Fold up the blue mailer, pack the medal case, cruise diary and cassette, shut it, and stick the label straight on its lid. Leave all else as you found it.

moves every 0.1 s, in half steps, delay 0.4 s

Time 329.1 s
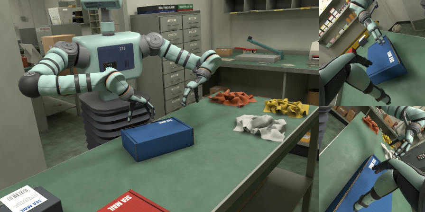C518 R473596510500600500591500541080t512489603i518588604m503588605e380549487 L526589527485599495569514571080t513510603i517415605m503411605e554570613

hold
B500499500
B501493500
B502485500
B504477501
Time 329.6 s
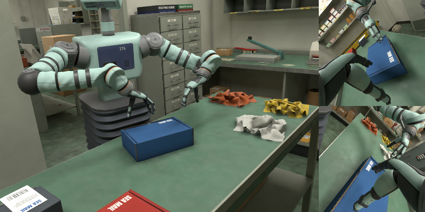C518 R473593510500600500591500541080t512489603i518588604m504590605e381547487 L526589527485599495569514571080t513510603i517415605m503411605e554570613

B505470501
B506463500
B507456500
B508450501
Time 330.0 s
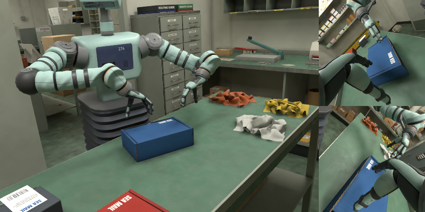C518 R470592508500600499591501541080t512489603i518588604m504590605e378547485 L524589525485599494569515571080t513510603i517415605m503411605e552570611

L496498501 B509445501
B510440501
B510437501
B510434501
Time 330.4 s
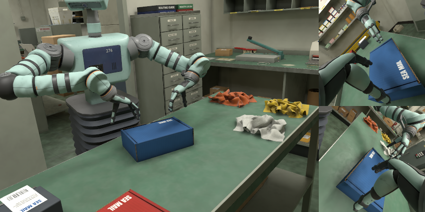C518 R456593495500600500591500541080t512489603i518588604m504590605e366547474 L510589512485599495569514571080t513510603i517415605m503411605e539570600

B511432501
B511432501
B511432501
B511433502
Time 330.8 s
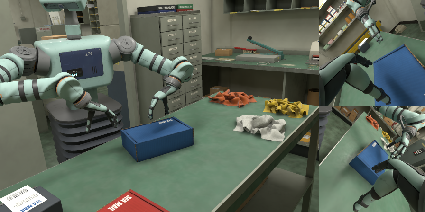C518 R436593477500600500591500542080t512489603i518588604m504590605e347547456 L489589494485599495568514572080t513510603i517415605m503411605e519570584

B510435502
B510439501
B509442500
B508447501
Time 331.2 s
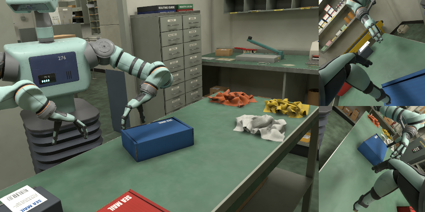C518 R413593457500600500591500542080t512489603i518588604m504590605e324547435 L466589474485599495568514572080t513510603i517415605m503411605e496570564

B508453501
B507460501
B505466500
B504473500
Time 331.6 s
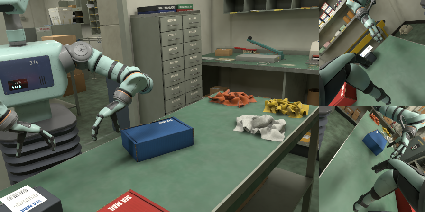C518 R393593438500600500591500542080t512489603i518588604m504590605e303547416 L446589456486599495568514572080t513510603i517415605m503411605e475570545

B503481500
B502489501
hold
hold
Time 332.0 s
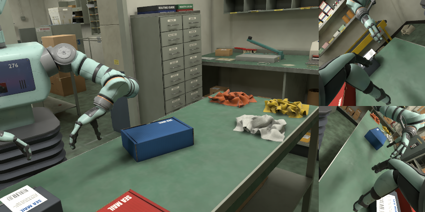C518 R380593427500600500591500542080t512489603i518588604m504590605e290547404 L433589444486599495568514572080t513510603i517415605m503411605e461570533

hold
hold
hold
hold
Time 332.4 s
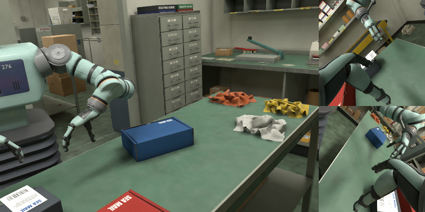C518 R377593424500600500591500542080t512489603i518588604m504590605e286547400 L430589442486599495568514572080t513510603i517415605m503411605e457570529

hold
hold
hold
R500496500499512490500t500504501i500496501m500496500
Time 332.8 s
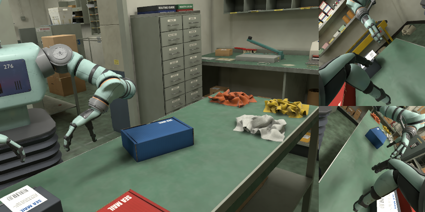C518 R378593424500600500591500543080t512489603i518588604m504590605e286547400 L431589442485599494568514572080t513510603i517415605m503411605e457570529

R501494496496522480500t500509502i500490501m500490500
R500494494497524476500t500511501i500488501m500488500
R500496492497524474500t500514501m500488500
R500496494497526474500t500511500i500492499m500488500
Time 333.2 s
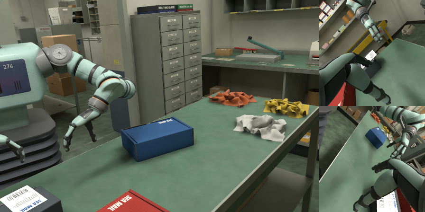C518 R378593424501600500591499541080t512489603i518588604m504590605e286547400 L431589442485599494568514572080t513510603i517415605m503411605e457570529

R503494495497526476500t500510500i500491500m500488500
R503496495495524476500t500510500i500490500m500488500
R503496495495524474500t500510500i500489500m500488500
R503496497497526474500t500509500i500490500m500495500
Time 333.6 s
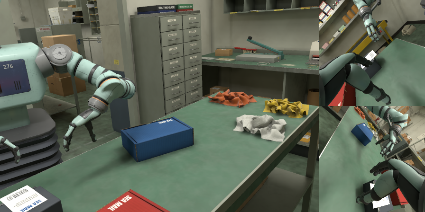C518 R379592422519598495596483524061t513502605i518576606m504577605e278551402 L430589442486599494568514572080t513510603i517415605m503411605e457570529

R503496495497526476500t500508500m500494500
R503496495495526476500t500503499i500496499m500497499
R503496495495526474500t501513497i500489497m500492498
R503496495495526474500t500502499i500498499m500499499
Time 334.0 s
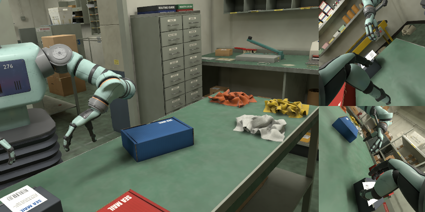C518 R380591421535593488593465506036t512514605i518564606m504562606e272562406 L431589442485599494568514572080t513510603i517415605m503411605e457570529

R503496497495524476500t501511497i500493498m500497499
R505496496495524476500t500496501i500505501m500502501
R505496494495526474500
R503496495497526474500
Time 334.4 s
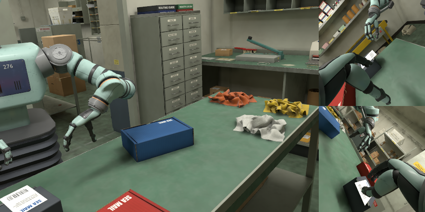C518 R382590419549584478585448489019t513523604i518554604m504556604e269578416 L431589442485599494568514572080t513510603i517415605m503411605e457570529

R503496497497526476500
R505500496495526476500
R505508494495526476500
R503534495496522478500
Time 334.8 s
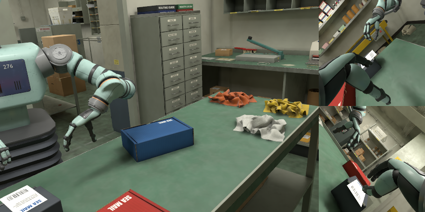C518 R383590417558574465570433475022t513522604i518557605m504557605e270593430 L431589442485599494568514572080t513510603i517415605m503411605e457570529

R501558498497518482500e513530596
R500542500e508516558
R498514501498502499500e504506520
Re501500502
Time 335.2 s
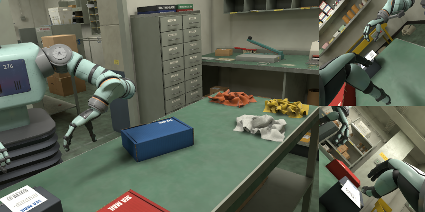C518 R384591415562562452551421465024t513521604i518558605m504558605e275606450 L431589442485599494568514572080t513510603i517415605m503411605e457570529

hold
R500500500
R502520493
R506538486
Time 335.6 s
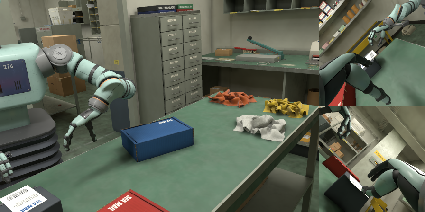C518 R385599415563558448544418463024t513521604i518558605m504558605e277610464 L431589442485599494568514572080t513510603i517415605m503411605e457570529

R517526480
R524506476
R526498476
R523498479e526498476
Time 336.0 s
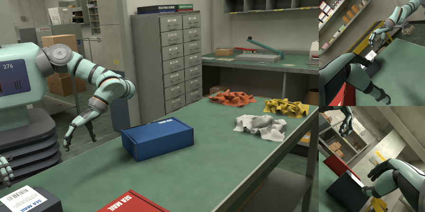C518 R385603413563558448544418463024t513521604i518558605m504558605e277610464 L431589442485599494568514572080t513510603i517415605m503411605e457570529

R513496488e514498483
Re506498492
R499496502499500498500
hold
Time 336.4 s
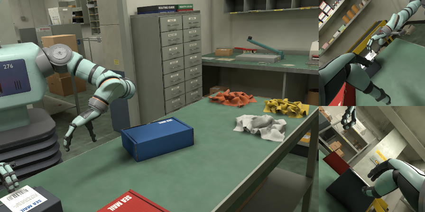C518 R391605408563558448544418463024t513521604i518558605m504558605e283610463 L431589442485599494568514572080t513510603i517415605m503411605e457570529

hold
hold
hold
R496496499
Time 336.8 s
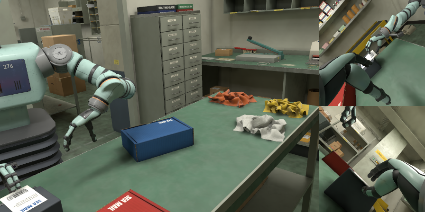C518 R393605407563557448544418464024t513521604i518558605m504558605e285610461 L431589442486599494568514572080t513510603i517415605m503411605e457570529

hold
hold
hold
R498498501t500505500i500496500m500495500
hold
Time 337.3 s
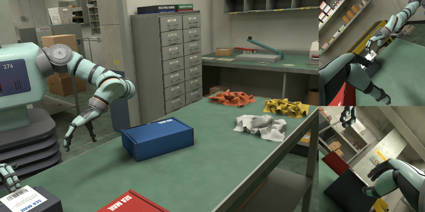C518 R392605407563557448544418464024t513521604i518558605m504558605e285610461 L431589442485599494568514572080t513510603i517415605m503411605e457570529

Rt500505500
Rt500504500i500496500m500495500
Rt500504500i500496500m500495500
Rm500495500
Rt500504500i500496500m500495500
Rt500504500i500496500m500495500
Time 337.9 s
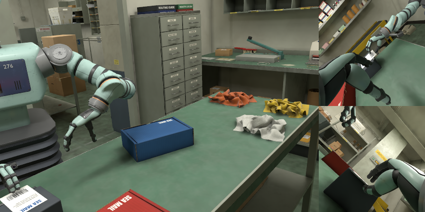C518 R392605407563557448544418464016t513525604i518554605m504553605e285610461 L431589442485599494568514572080t513510603i517415605m503411605e457570529

Rt500504500i500496500m500495500
Rt500504500i500496500m500495500
Ri500496500m500499500
Rt500499500i500495500m500500499
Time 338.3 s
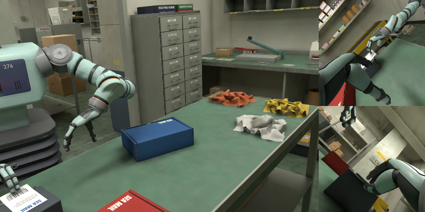C518 R392605407563557448544418464007t513529604i518550605m504548605e285610461 L431589442485599494568514572080t513510603i517415605m503411605e457570529

Rt500503499i500499500m500497499
Rt500507498i500498499m500495498
Rt501510497i500497498
hold
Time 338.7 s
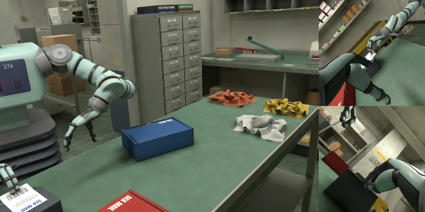C518 R392605407563557448544418464001t513531605i518546605m504544606e285610461 L431589442485599494568514572080t513510603i517415605m503411605e457570529

hold
Rm500495498
R501488498
R505472494
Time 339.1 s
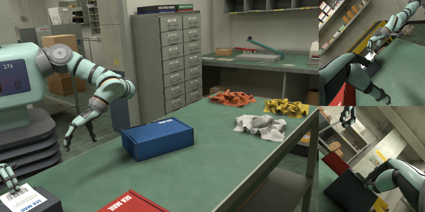C518 R392605407563557448544418464000t513532604i518544605m504544606e285610461 L431589442485599494568514572080t513510603i517415605m503411605e457570529

R510460491
R512456490
R512454490t500506498i499496498
R511454488
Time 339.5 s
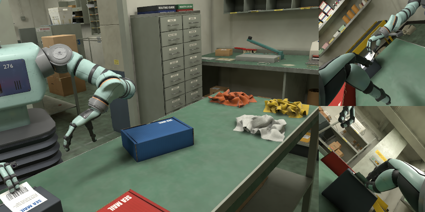C518 R393603407563557448544418464000t513534604i518544605m503544606e285610460 L431589442485599494568514572080t513510603i517415605m503411605e457570529

R511456488e515486460
R510456491
R508448491
R508436493
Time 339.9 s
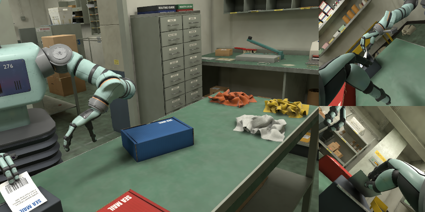C518 R396594404563557448544418464000t513534604i518544605m503542605e288608453 L431589442485599494568514572080t513510603i517415605m503411605e457570529

R507444496
R502472499
hold
R496496501
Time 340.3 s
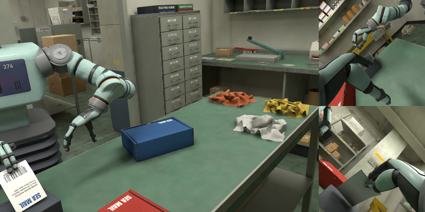C518 R398584402563557448544418463000t513534604i517544604m503543606e291605445 L431589442485599494568514572080t513510603i517415605m503411605e457570529

hold
B499502500
B498507500
B496515500
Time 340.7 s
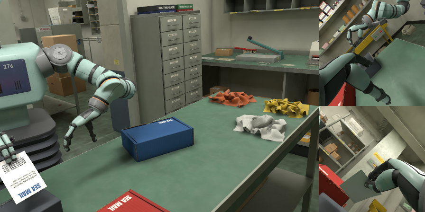C518 R399578401563557448544418464000t513534604i517544604m503543606e294603442 L431589442485599494568514572080t513510603i517415605m503411605e457570529

B493523500
B490531500
B488538500
B487544500
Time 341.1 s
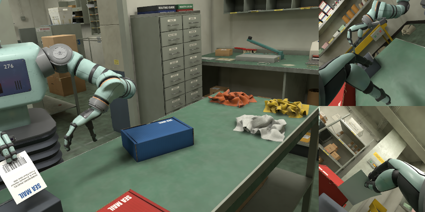C518 R400578402563557448544418463000t513534604i517544604m503543606e295603443 L431589443486599495568514572080t513510603i517415605m503411605e458570530

B485549501
B483554501
B482558500
B481562500
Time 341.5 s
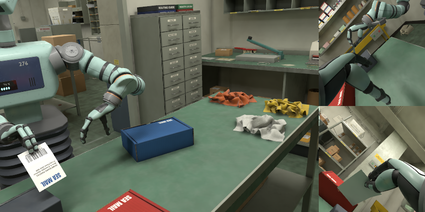C518 R410578415563557448544418464000t513534604i517544604m503543606e304603454 L442589456486599494568514572080t513510603i517415605m503411605e467570541

B481565500
B480565501
B480566501
B480565500
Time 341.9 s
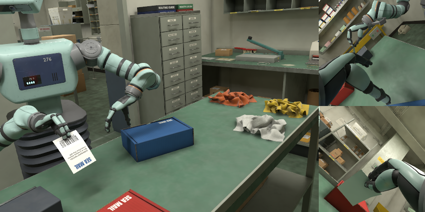C518 R427578435563557448544418464000t513534604i517544604m503543606e320603473 L458589476486599495568514572080t513510603i517415605m503411605e483570560

B480564500
B481561500
B483558500
B484553501
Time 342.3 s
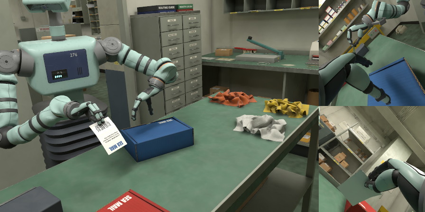C518 R447578459563557448544418464000t513534604i517544604m503543606e340603496 L479589500485599494567514573080t513510603i517415605m503411605e502570584

B485548501
B487543500
B489537500
B491529500
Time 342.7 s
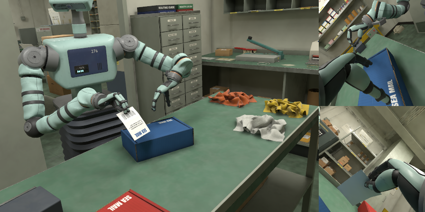C518 R465578481563557448544418464000t513534604i517544604m503543606e358603518 L497589522485599494567514573080t513510603i517415605m503411605e520570606

B493521500
B496514500
B498506500
hold
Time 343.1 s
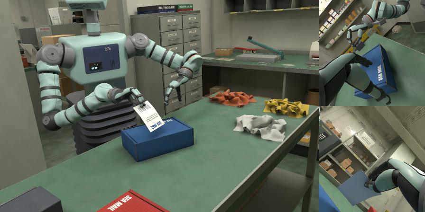C518 R478578495563557448544418464000t513534604i517544604m503543606e371603534 L509589536485599494567514573080t513510603i517415605m503411605e534570622

hold
hold
hold
hold
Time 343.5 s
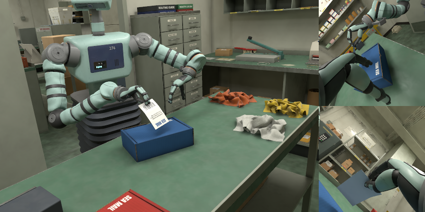C518 R481578499563557448544418464000t513534604i517544604m503543606e375603539 L512589540485599494567514573080t513510603i517415605m503411605e538570627

hold
hold
hold
R506504507499512502500 L522496477
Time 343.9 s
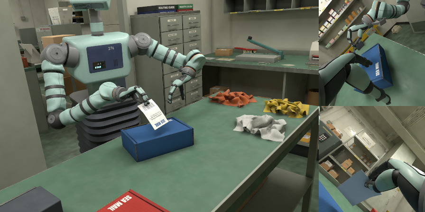C518 R480578499564557448544418464000t513534604i517544604m503543606e375603539 L512589540486599494567514573080t513510603i517415605m503411605e538570627

R517510514495524506500e547512540 L549496453
R521512517494528508500e551506531 L559496445500502500500
R521512515494530508500e551502525 L556494448
R521512515496530507500e550498521 L532494468
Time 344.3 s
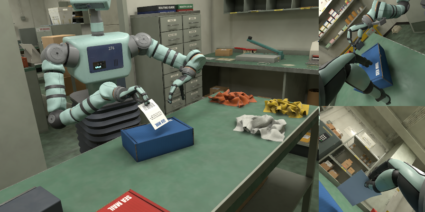C518 R481579499563557447544418463000t513534604i517544604m503543606e375603539 L513589539486599494567514573080t513510603i517415605m503411605e538570627

R517514516495528506500e546492514
R508520512497516503500e519494501
R498530509e497500497 L493498498501500498500
R492530509500500500500t499506498m501496498e488504501 L479504471504500491500
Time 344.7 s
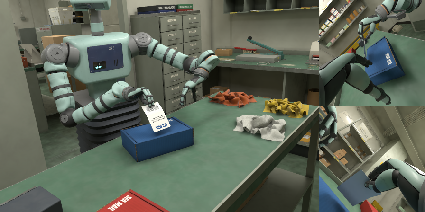C518 R485582502546558433540419457000t513534604i517544604m503543606e386605547 L525589528485599495568514572080t513510603i517415605m503411605e537566616

R491524511 L465510444507500481500
R489520514 L459512431508500479500
R489518514 L457514431508500479500
R491520513 L458514435508500477500
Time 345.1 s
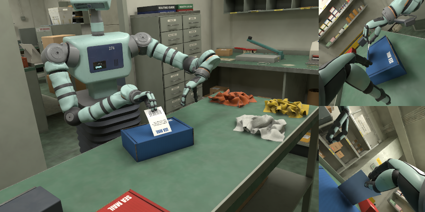C518 R487588504538557427537419455000t513534604i517544604m503543606e390605548 L525589527487599496568512572080t513510603i517415605m503411605e537565614

R492520515 L460512441507498479500
R492518515 L475504464504498486500
R493520510 L490498488500500494500
R495524510
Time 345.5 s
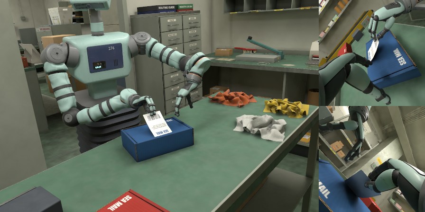C518 R485593507538557427537419455000t513534604i517544604m504542605e388606551 L517593512502600503569497572080t513510603i517415605m503411605e531562599

R496524509
R497514505
hold
hold
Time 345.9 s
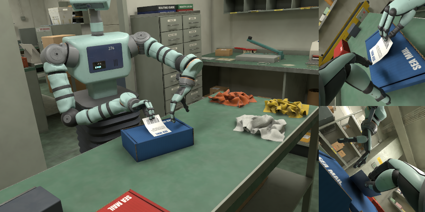C518 R484598509538557427537419455000t513534604i517544604m504542605e385607553 L513595505510599506568489572080t513510603i517415605m503411605e525559589

hold
L469504488
L440514474
L438526472
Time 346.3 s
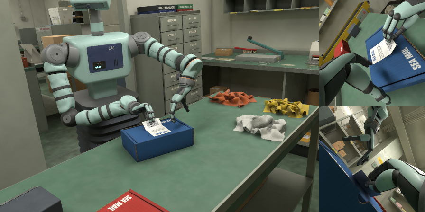C518 R484601510538557427537419455000t513534604i517544604m504542605e384608554 L513595505510599505568489572080t513510603i517415605m503411605e525559589

L452534479
L474530491
L491518498
L499508502
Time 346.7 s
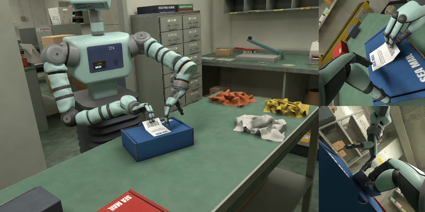C518 R484601510538557427537419455000t513534604i517544604m504542605e384608554 L505597501510599505568489572080t513510603i517415605m503411605e522560586

hold
hold
Lm501499501
hold
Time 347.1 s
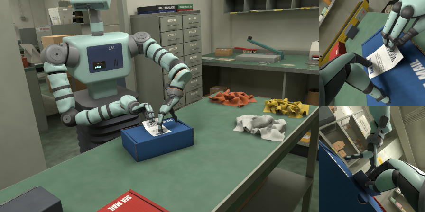C518 R484601510538557427537419455000t513534604i517544604m504542605e384608554 L501603499510599505568490572080t513510603i517415605m503411605e518563584

hold
hold
Rt501506498i500497499
Rt500502499i500499499m500498499
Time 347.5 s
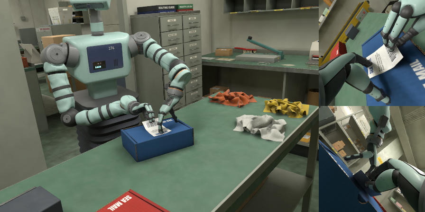C518 R484601510538557427537419455000t513534604i517544604m504542605e384608554 L501603499509599504568491572080t513510603i517415605m503411605e518563584

Rt500499500i500501500m500501500
Lm501498501
Rt500498500i500502500m500502500
Rt500497500i500503500m500503500
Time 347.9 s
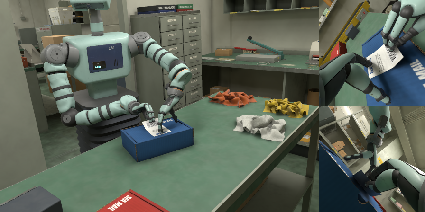C518 R484601510538557427537419455000t513534604i518544604m504542605e384608554 L501603499509599504568491572080t513510603i517415605m503411605e518563584

Rt500496500i500504500m500504500
Rt500488500i500511501m500512500 Lm500497500
Rt500485500i500511501m500512500
Rt500485500m500511500
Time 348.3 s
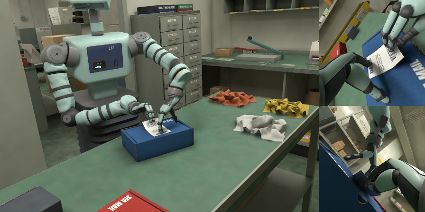C518 R484601510538557427537419455000t513532604i518545604m504544605e384608554 L501603499509599504568491573080t513510603i517415605m503411606e518563584

Rt499488499
Rt499491500 Lm500497500
Rt499491500i500501500m499501500
hold
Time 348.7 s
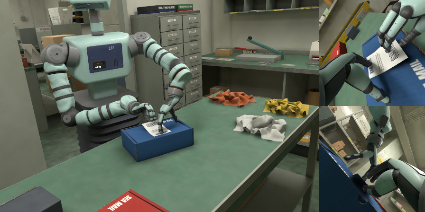C518 R484601510538557427537419455021t513522604i518556605m504555605e384608554 L501603499509600504568491573080t513510603i517415605m504411606e518563584

Rt499493501
hold
hold
Rt499495501
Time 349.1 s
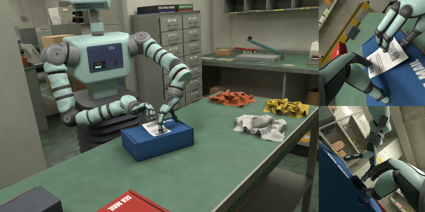C518 R484601510538557427537419455028t513518603i518558605m504559605e384608554 L501603499509600504568491572080t513510603i517415605m504410605e518563584

hold
R492492509t499495501 Lm500497500
R484480523502500501500t499496501
R475474522509498504500e485504506
R469472507517494508500t500505500e480502497
R468476491524490510500t501506500e481500485
